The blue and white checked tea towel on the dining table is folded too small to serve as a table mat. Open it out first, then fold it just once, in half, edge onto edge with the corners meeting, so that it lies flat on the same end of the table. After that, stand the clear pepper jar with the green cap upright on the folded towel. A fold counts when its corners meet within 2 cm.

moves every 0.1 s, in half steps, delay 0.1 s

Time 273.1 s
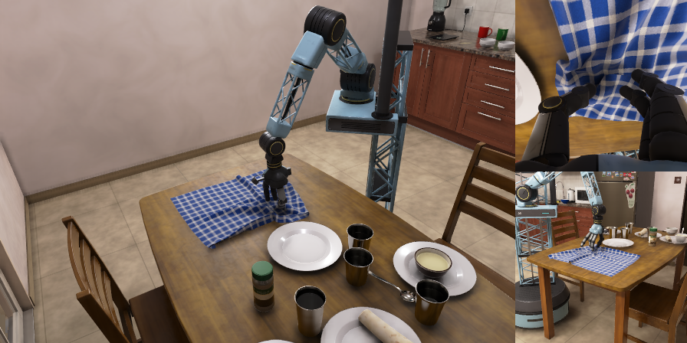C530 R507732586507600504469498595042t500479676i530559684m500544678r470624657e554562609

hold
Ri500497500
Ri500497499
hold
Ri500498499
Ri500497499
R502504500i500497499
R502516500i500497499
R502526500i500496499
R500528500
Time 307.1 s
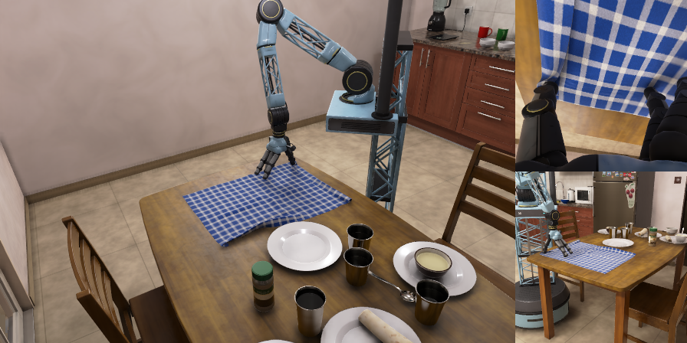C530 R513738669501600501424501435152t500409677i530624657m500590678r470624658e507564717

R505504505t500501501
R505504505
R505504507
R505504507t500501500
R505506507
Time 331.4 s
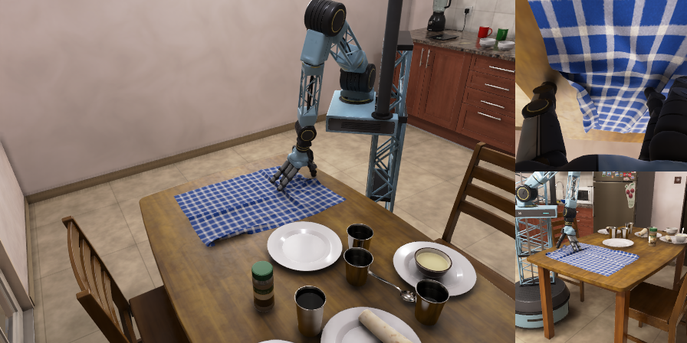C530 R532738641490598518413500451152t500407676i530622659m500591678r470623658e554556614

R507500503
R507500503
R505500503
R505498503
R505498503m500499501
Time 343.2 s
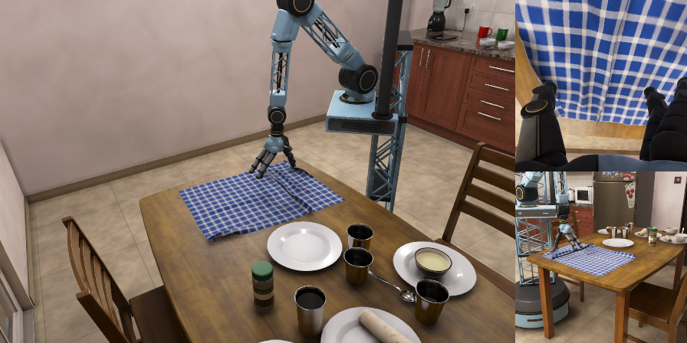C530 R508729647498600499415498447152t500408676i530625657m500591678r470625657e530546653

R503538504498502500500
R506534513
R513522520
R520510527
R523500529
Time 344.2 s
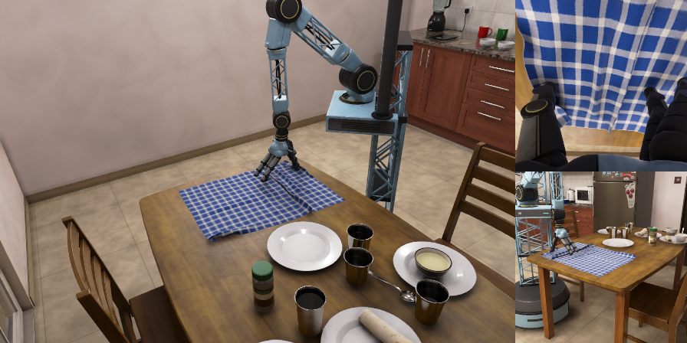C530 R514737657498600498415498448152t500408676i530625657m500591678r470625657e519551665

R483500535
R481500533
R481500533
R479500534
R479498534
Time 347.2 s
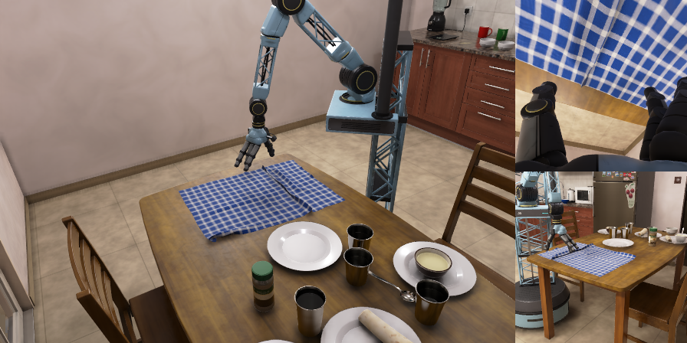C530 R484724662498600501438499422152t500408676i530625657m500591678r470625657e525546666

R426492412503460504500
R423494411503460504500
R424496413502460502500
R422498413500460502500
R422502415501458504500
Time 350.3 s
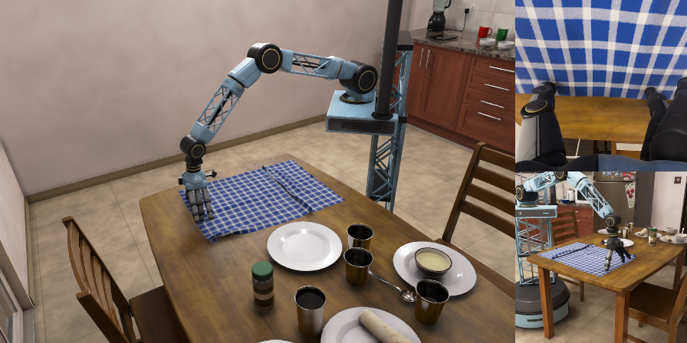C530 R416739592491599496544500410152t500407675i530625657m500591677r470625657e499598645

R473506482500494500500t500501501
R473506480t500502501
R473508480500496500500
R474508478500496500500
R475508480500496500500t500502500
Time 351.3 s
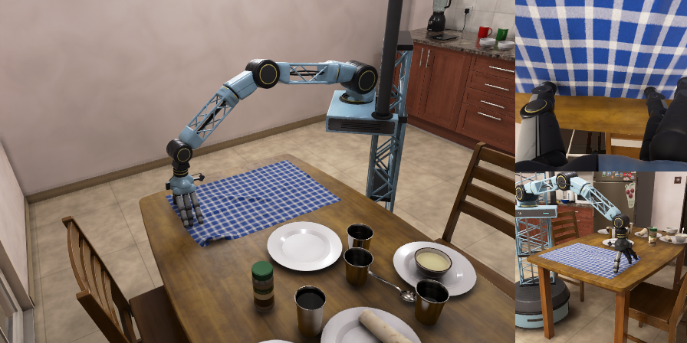C530 R406739584491600495550500413152t500407675i530625657m500591678r470625657e496611642

Rt500502501m500497500
R500502500t500505501
R500484500t500507501m500494500
R500462502t500510501m500491501
R497448507500510500500t500511500m500490500
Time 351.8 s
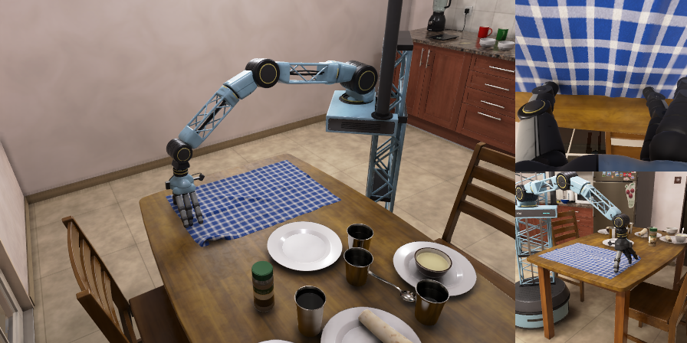C530 R406736584491599495550500413148t500414676i530625657m500585678r470625657e496609643

R494452513502522498500t500510500m500490500
R492470515501536494500t500508500m500490500
R492484515503542491500t500507500m500490500
R493494517503546491500t500506500m500489500
R490496516503546491500t500506500m500489500
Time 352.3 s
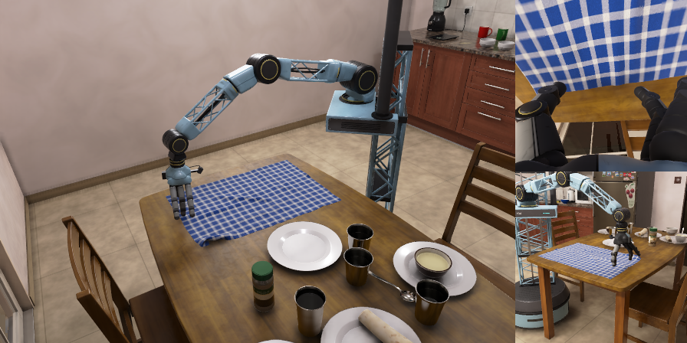C530 R404728588495600498522500402119t500426676i530625657m500568678r470625657e497607642

R492498515501548492500t500507500m500489500
R490498516501546494500t500507500m500489500
R492498515501546496500t500508500m500489500
R493496517502546498500t500508500m500489500
R493496517500548498500t500509499m500488500
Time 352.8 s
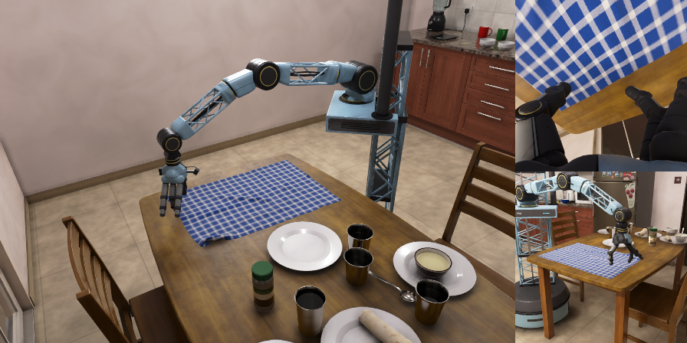C530 R402728592499600500481500402092t500436677i530625657m500552678r470625657e496612641

R491496520500546500500t500509499m500488500
R491496520500546500500t500509500m500488500
R493496517500546500500t500509500m500488500
R493496517500548500500t500509500m500494500
R491498518500546500500t500510500m500495500
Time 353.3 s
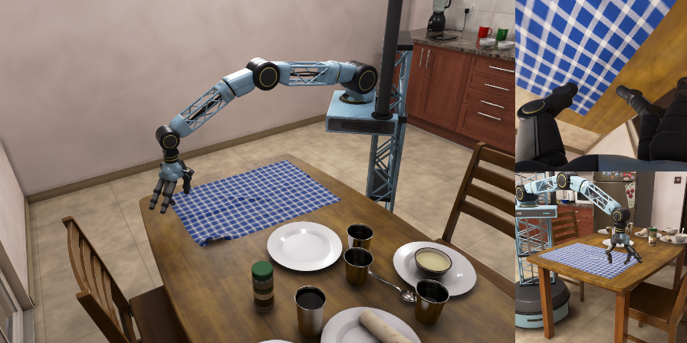C530 R400727596500600500442500418063t500448676i530625657m500535678r470625657e496611642

R491498520500546500500t500511500m500496500
R491496522500546500500t500512500
R491496522500548500500t500512500
R489496522500548500500t500504499i500499501m500492498r500499501
R489498520500546500500t500513497i500494505m500477493r500494505
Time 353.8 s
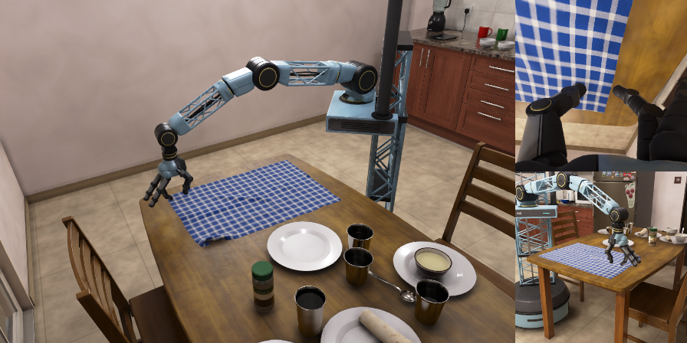C530 R398726601500600500414500449044t500463676i530625657m500530678r470625657e496611642

R489498522500546502500t500502500i500501500m500501500r500500501
R493500519500546500500t500502500i500501499m500503501
R493500519500546500500t500499501m500512503
R491502518500546500500
R491500518500548500500m500504501r500501499
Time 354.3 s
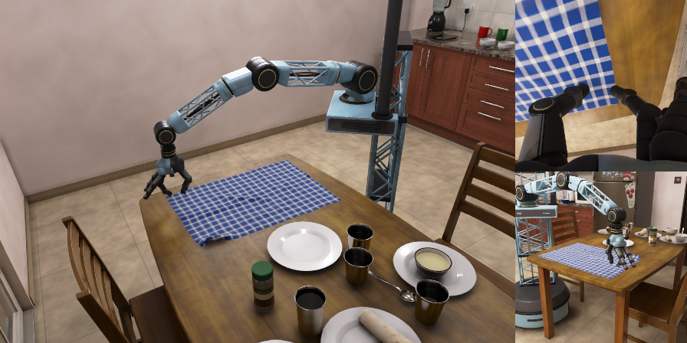C530 R395726606500600500401500487038t500467675i530624657m500528678r470624657e495612643

R493502517500548500500e503506493
R493502517500546500500
R495504517500546500500
R493502517500546500500
R493504519500546500500
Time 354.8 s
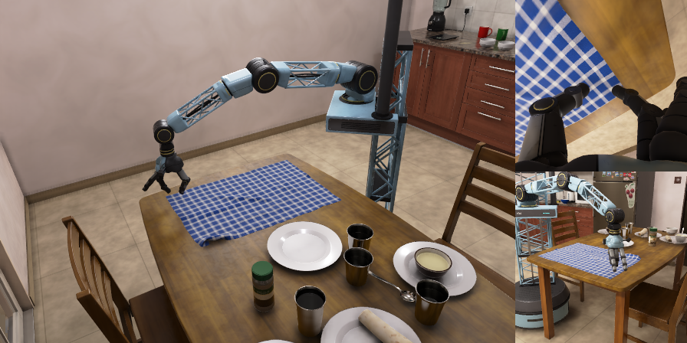C530 R393727610500600500404500529040t500467676i530624657m500530678r470625657e495613642

R493502517500546502500
R493502517500548502500
R493502517500548500500
R493502517500546500500
R491504518500546500500
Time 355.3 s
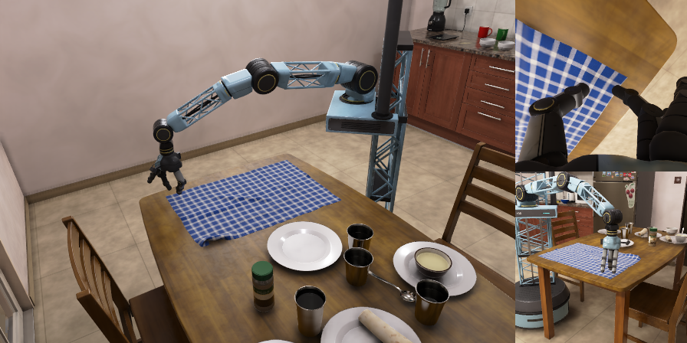C530 R391728615500600500424500565040t500467676i530624657m500530678r470625657e495615643

R492500515500544500500
R494502515500540500500
R494502511500532500500
R495500509500524500500
hold
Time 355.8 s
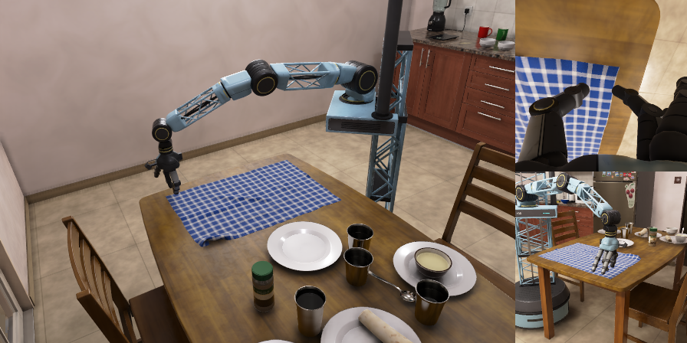C530 R390728618500600500449500586040t500467676i530624657m500530678r470625657e494616643

R500500502500504500500
hold
hold
hold
R491512491500502502500
R481528483
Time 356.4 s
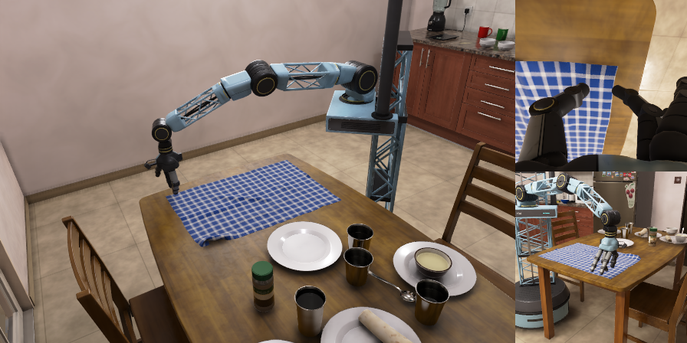C530 R389729617500600500451499587040t500467676i530624657m500530678r470625657e494618643

R481540483500502500500
R486538490
R495532495
R498530498
R500518500
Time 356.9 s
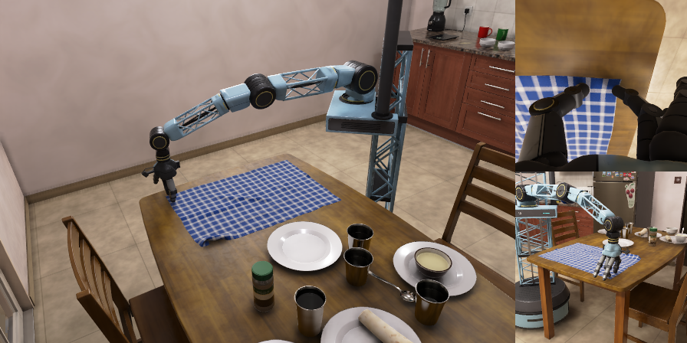C530 R386738615500600501451499587040t500467676i530624657m500530678r470625657e492632645

hold
R500506500m500501500
hold
hold
Rt500501501
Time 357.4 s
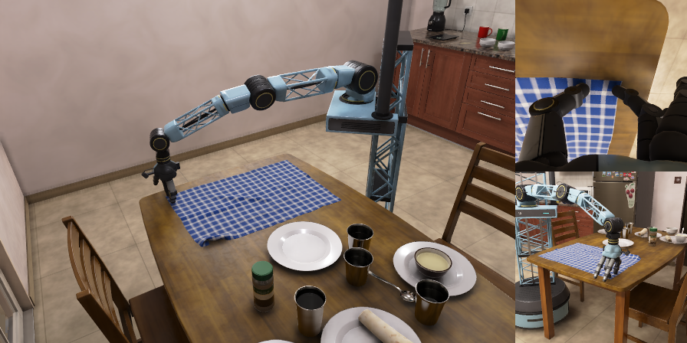C530 R386738614500600500451500587039t500467676i530624657m500530678r470625657e492632645

R502506500t500503500m500497500
R504506497t500504500m500496500
R504506497t500505500
R503506495m500496500
R503506495t500504500m500496500
R505506495t500504500m500496500
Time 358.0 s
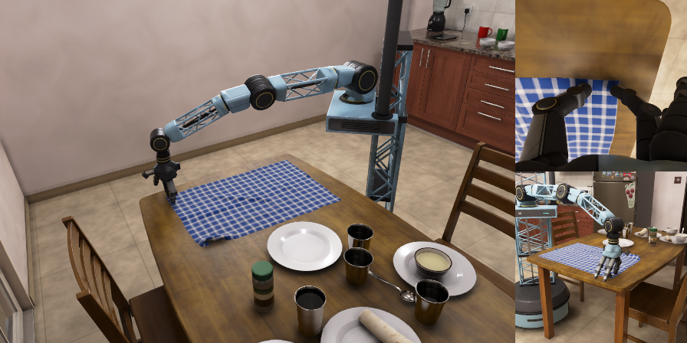C530 R387738613500600500451500587030t500472675i530624657m500525678r470625657e492632645

R505506495t500504500m500496500
R505506495t500504501m500496501
R505504495t500503501m500496501
R505506495t500504500m500496500
R505506493t500504500m500495500
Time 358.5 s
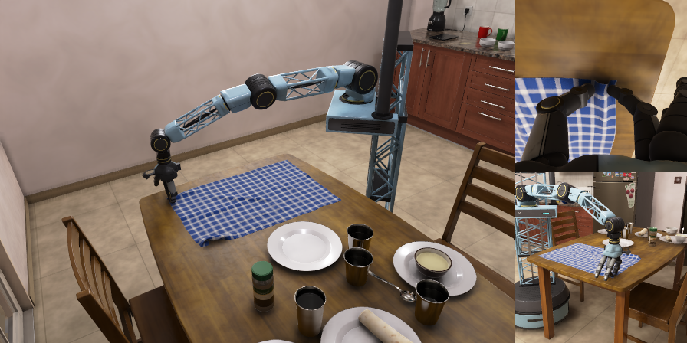C530 R387738612499600500451500587018t500478676i530624657m500520678r470625657e493631643

R505506493t500504500m500495500
R505506495t500504500m500495500
R505506495t500504501m500495500
R505506495t500504500m500499499
Rt500505500m500499499
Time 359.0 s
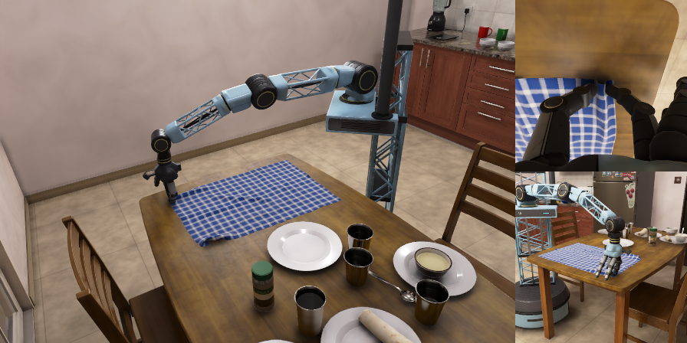C530 R388738611499600500451499587013t500482676i530624657m500519679r470625657e493630642

Rt500506500
Rt500501500
Rt500505497i500498502m500488496r500497503
Rt500510495i500493506m500479492r500494505
R500500502t500514494m500474490r500493506
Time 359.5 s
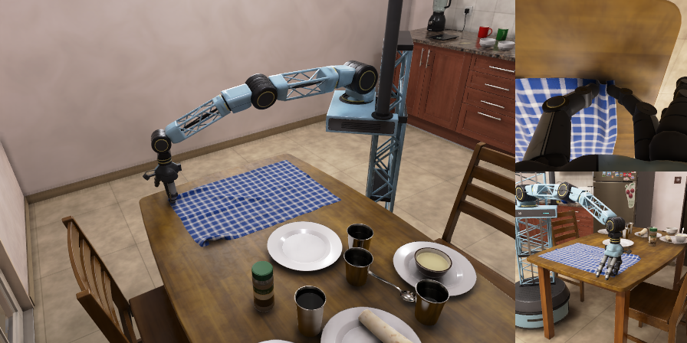C530 R388738610499600500451500587012t500484675i530622659m500519678r470622659e493630642

R500486502i500492506m500476490r500492506
R500470502i500492506r500492506
R502454500t500511495i500492506r500492506
R502452500i500492505r500492505
R500462502i500492505r500492505
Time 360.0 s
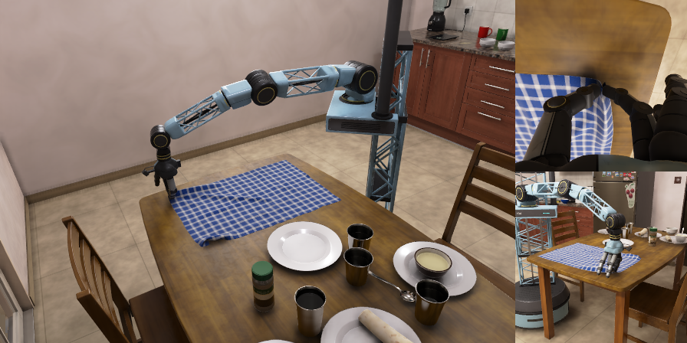C530 R389731610499600500451500587000t500487674i530610669m500511676r470610668e494624642

R500476502i500492505r500492505
Ri500492505r500492505
R500496500i500493504r500492504
Ri500496502r500494503
Rr500495502
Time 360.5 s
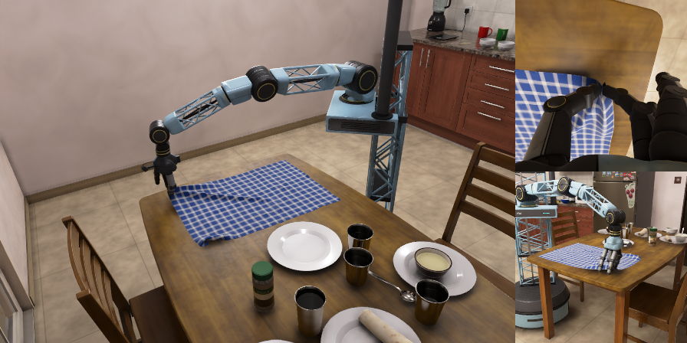C530 R388727611500600500451500587000t500487674i530598675m500511676r470597675e494622642

Ri500499500r500496502
Ri500498500
Ri500498501
R502498500i500497501
R510492502497498505500
R521484507493496509500
R530474510492494513500
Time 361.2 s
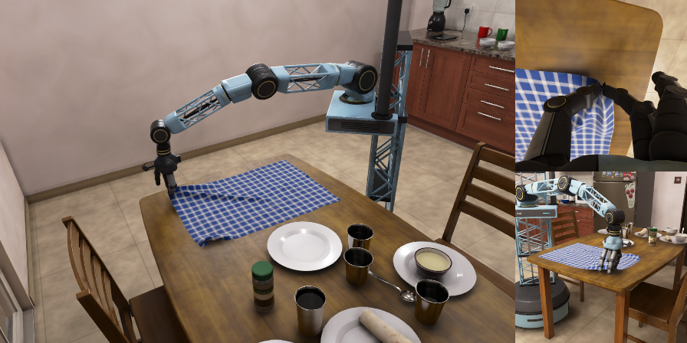C530 R390726611497600498450500587000t500487674i530594676m500511676r470594677e496613641

R536472513491494518500
R539470514489492518500
R543468516489492520500e540388508
R545464517487492522500
R551460518486490525500
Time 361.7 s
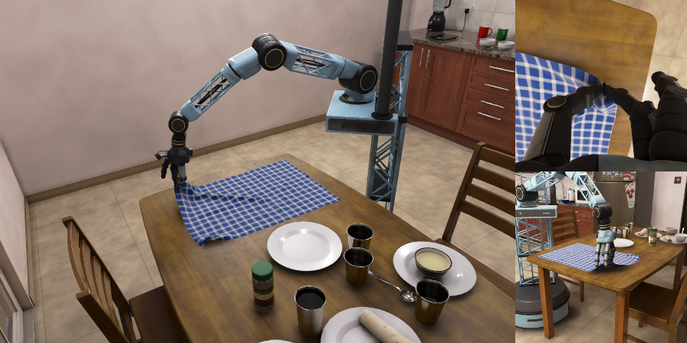C530 R399719614480597488445499583000t500487674i530594676m500511676r470594677e506584642

R558450521486490525500e538384559
R561444525486490525500e536390575
R560442521485490523500
R550448523489492518500
R540456520490494516500
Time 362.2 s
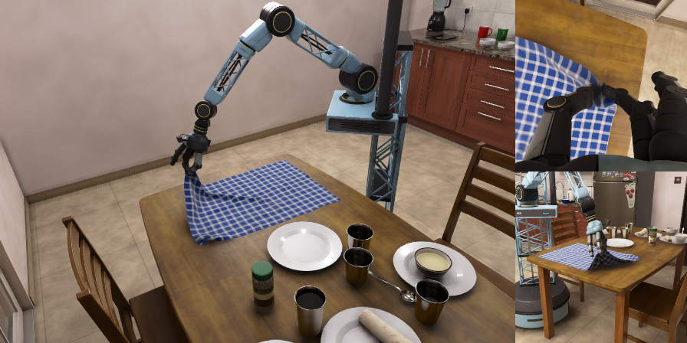C530 R413705619462589475438496579000t500487674i530594676m500511676r470594677e514558662

R534464513492494513500
R532464513490494512500
R533462515490494512500
R531466515492494511500
R530468513492494513500
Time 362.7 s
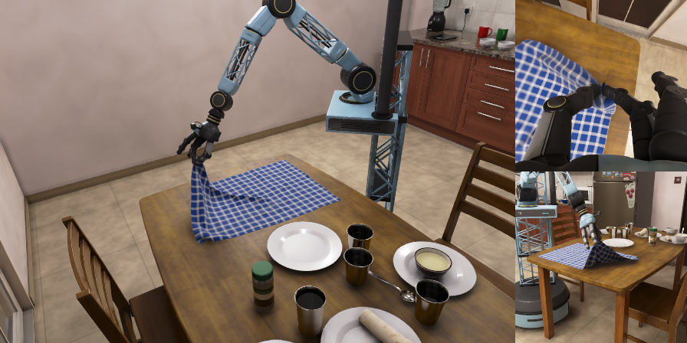C530 R421696623453582467435494576000t500487674i530594676m500511676r470594677e516550685

R530470513492494513500
R531470515492494511500m500484493e505496594
R533468515490494514500e510496590
R539466516488492516500e513498595
R544462521489492518500e517498597
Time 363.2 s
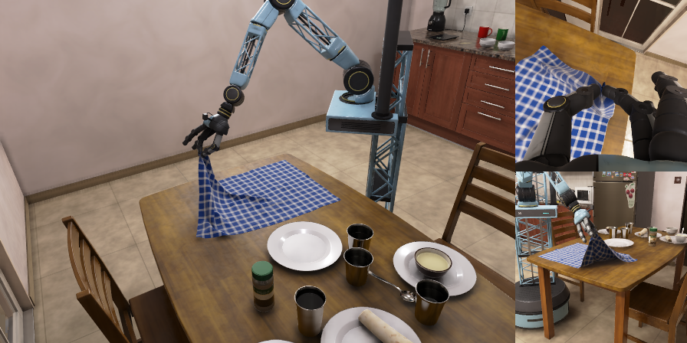C530 R430688626445573459433490573000t500487674i530594676m500511676r470594677e519548708

R546460525489492518500e522496590
R557460528487490520500e528496589
R568458534484488525500e534494588
R579458542484486527500e541488579
R589462549484484525500e548480561
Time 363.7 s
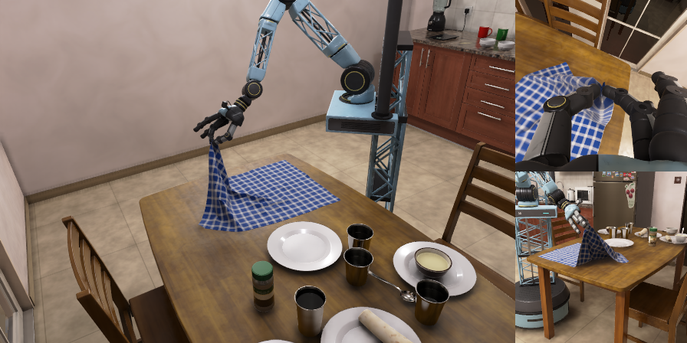C530 R445676633436556447429484569000t500487674i530594676m500511676r470594677e527544728

R597472554486484516500e557474552
R600486559492484503500e564466536
R599502561496484490500e564468536
R595520564501484484500e557484554
R591538567503484479500e545506578
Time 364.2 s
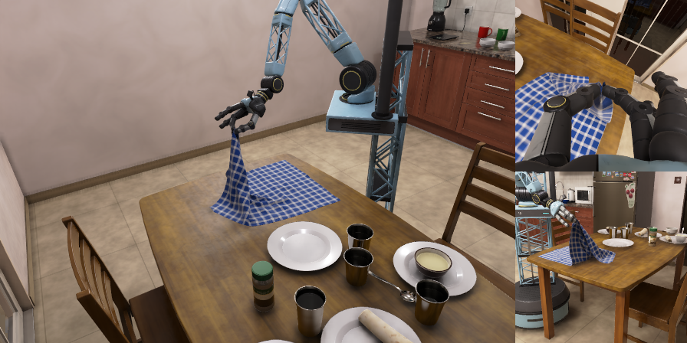C530 R469673647443552436421486560000t500487674i530594676m500511676r470594677e543537738

R585550568504486475500e537524593
R577562565506486471500
R572570562508488470500
R566574561506488473500e514570613
R561574555505488477500t500512495e509580612
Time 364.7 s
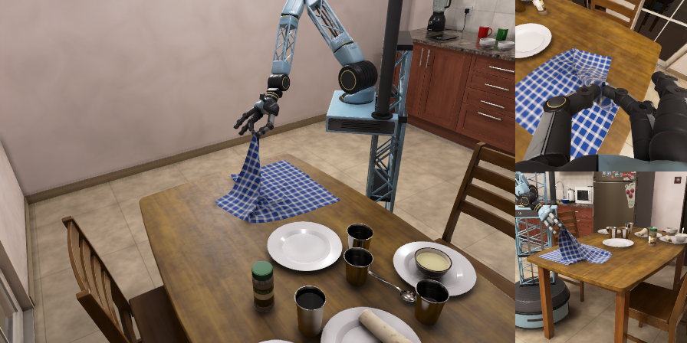C530 R490688662462564433414502550000t500487675i530594676m500511676r470594677e550546762

R555576552501490482500e503580597
R555584554500490488500m500484493e499580581
R559590554497490494500e499590581
R559590552495490505500e503602587
R557588552492490513500e510608588
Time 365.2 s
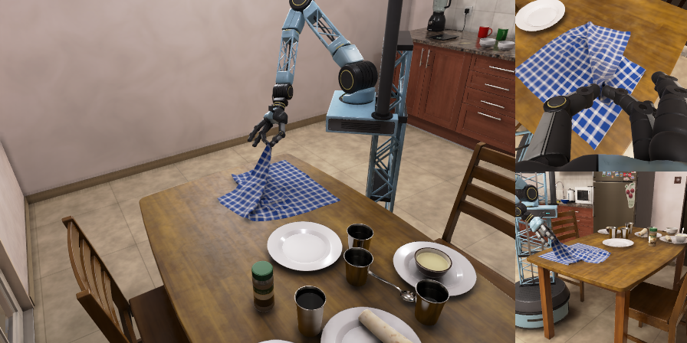C530 R504708675473564429410509542000t500487675i530594676m500511676r470594677e551568785

R552584547491490522500e519614584
R545576542492492528500
R537562533493494531500
R530550526495496531500
R523540521495496535500
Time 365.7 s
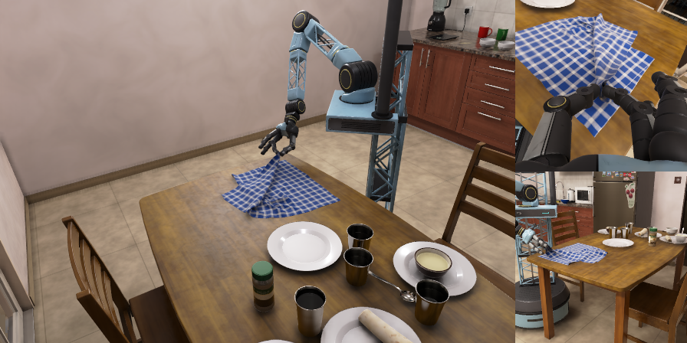C530 R515726684463551422408489536000t500487675i530594676m500511676r470594677e559597804

R519534519496498537500
R519532517496498539500
R519532515496498537500e558596537
R516530514497498533500
R514524512498498527500
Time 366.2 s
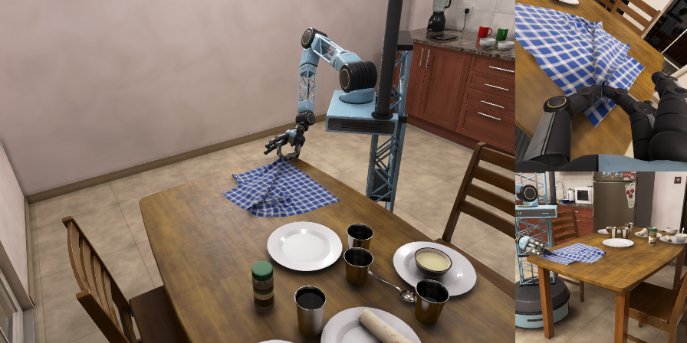C530 R520734688451535420415461535000t500487675i530594676m500511676r470594677e573620815

hold
R502504502
R500500500500500500500
R500500500
hold
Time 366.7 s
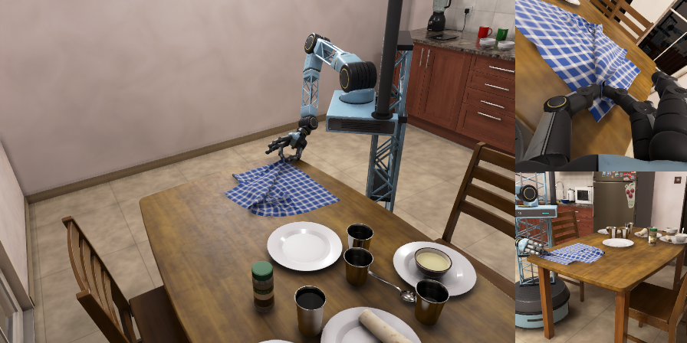C530 R521735689449531420418455535000t500487675i530594676m500511676r470594677e575624816

Rt500507496i500505498m500488495r500505498
R500496500t500495499i500517491m500503499r500517491
Rt500483501i500522487m500516502r500523486
Rt500480502i500521486m500520503r500518488
Ri500515488r500513490
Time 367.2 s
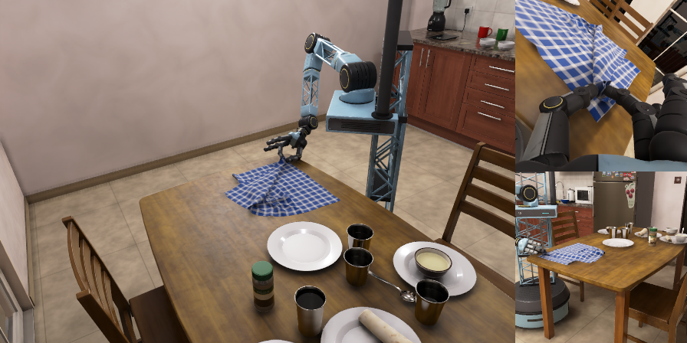C530 R521735689449531420418456535024t500476675i530615665m500523677r470615665e575623816

Rt500492501i500510492r500510492
Rt500497500
hold
hold
hold
R503500508501500492500
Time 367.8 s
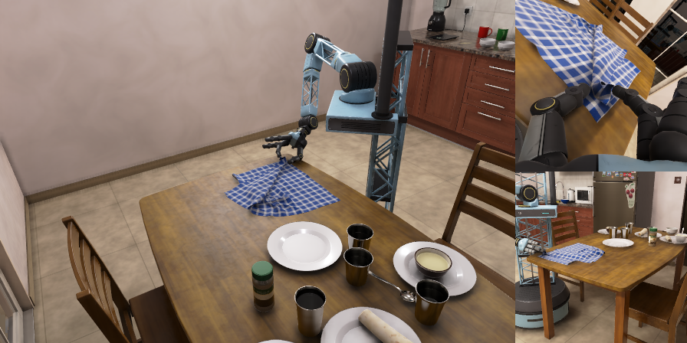C530 R521735689449531420418456535039t500468676i530625656m500530678r470625657e575623816

R509500519501500478500
R515500528501500467500
R519498531500500462500e446406464
R522496535498500462500e443404458
R520490537496498464500e444408452
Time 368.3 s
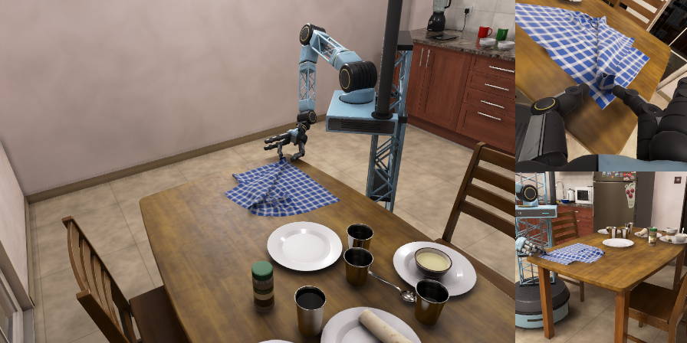C530 R525735696459543420409479536039t500468676i530625657m500530678r470625657e565605809

R520480539495498470500
R525464541494500475500
R520446521496500474500
R511432492500498472500
R496438464510494470500e444384401
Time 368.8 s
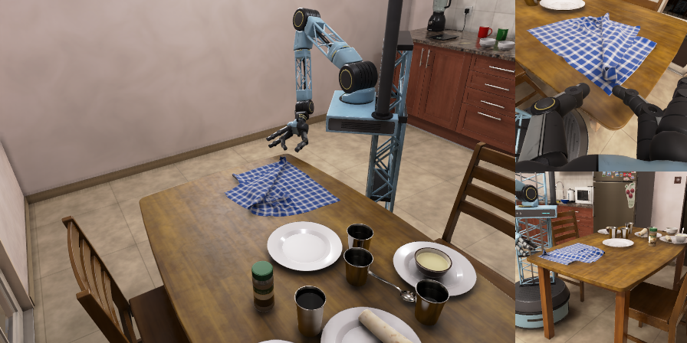C530 R530724702470549418407503536039t500468676i530625657m500530678r470625657e555580794

R492458449518490471500e436396391
R487476443524486472500e431410381
R484482440524486472500e434420379
R485484442525486476500e445430381
R488486447523486480500e453438384
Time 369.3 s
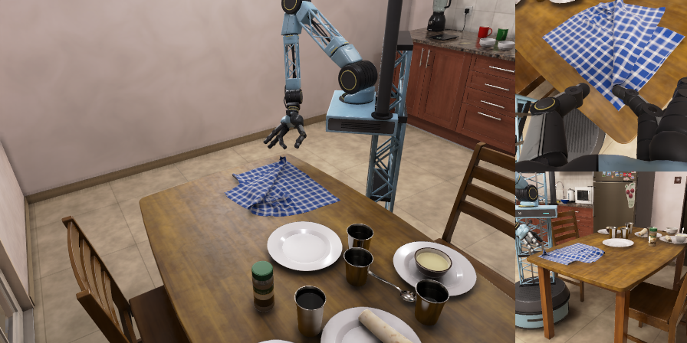C530 R527717689492568427407521529039t500468676i530625657m500530678r470625657e539557766

R488488447524486484500e465446392
R486484439524486488500e476450398
R485482431527484492500e482452396
R485484431526484498500e485456393
R486488435523486503500e490462396
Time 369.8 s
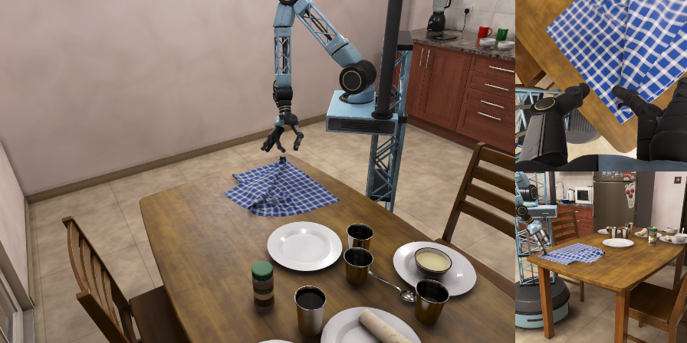C530 R524714674508582444406524522039t500468676i530625657m500530678r470625657e532545739

R488490439519488505500e494466400
R488490435519488507500e495472402
R486494423520486511500e494478408
R482498414521486515500e494484410
R483502407519488517500e491494414
